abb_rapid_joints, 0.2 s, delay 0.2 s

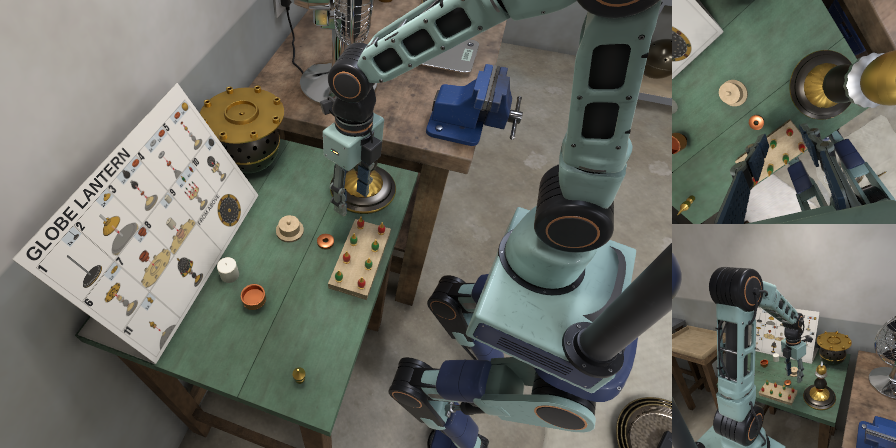R joints -8 8 -3 124 0 48 19, 397 32 112, 0 -1 -100, -23 -97 1, 56. Torso joints 255. Camera 136 575 799, 29 -54 -79, -88 -48 0
MoveAbsJ [-7.8,8.4,-2.7,123.7,0.1,48.1,18.6], vmax, fine, tool0;
g_MoveTo 56.0;
Set_torso [254.8];

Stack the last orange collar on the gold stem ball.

MoveAbsJ [-11.7,17.2,-0.1,120.5,0.2,42.2,22.2], vmax, fine, tool0;
